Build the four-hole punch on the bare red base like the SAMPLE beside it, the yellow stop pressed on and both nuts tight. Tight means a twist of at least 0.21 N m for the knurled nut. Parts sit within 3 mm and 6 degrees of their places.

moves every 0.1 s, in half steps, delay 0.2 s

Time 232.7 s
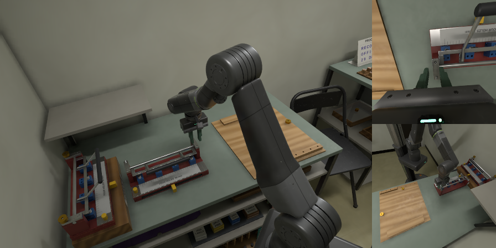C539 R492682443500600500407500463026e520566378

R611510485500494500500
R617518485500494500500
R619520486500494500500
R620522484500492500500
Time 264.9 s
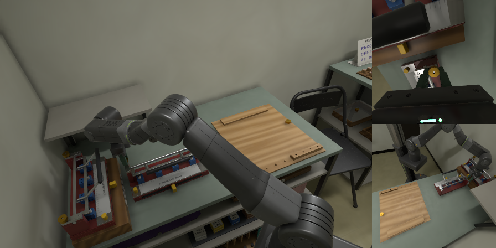C539 R414684420500600500493500600025e481590366

hold
R502498499500500500500
hold
R502498501500500500508
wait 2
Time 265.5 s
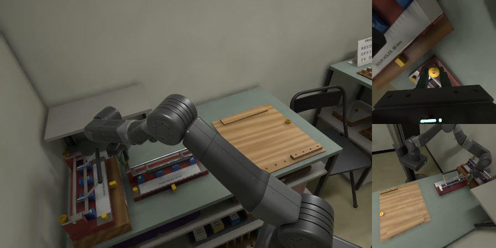C539 R414684420501600500523500597025e481590366

hold
R501498498500492500500
R501498498500454500500
R502498499500410500500
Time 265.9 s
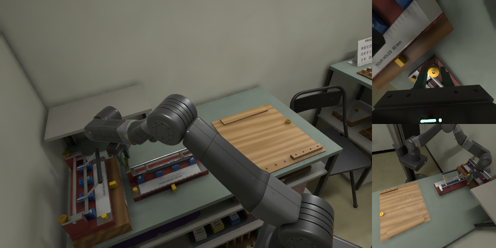C539 R414684420501600500523500597033e481591367

R502498499500390500500
R502498499500386500500
R501498498500386500500
R501498498500386500500
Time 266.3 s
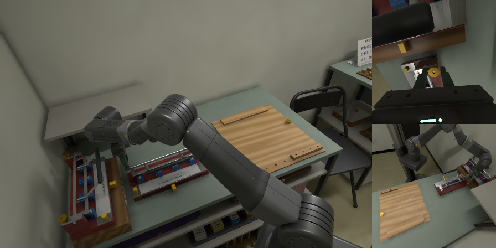C539 R414684420501600500469500595033e481590366

R502498499498386499500
R502498499498384499500
R502498501500384500500
R502498501500386500500
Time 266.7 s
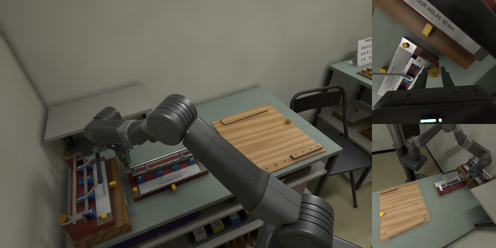C539 R414684420501600500408500540033e481590366

R502498499500386500500
R502498499500386500500
R501498498500386500500
R501498498500386500500
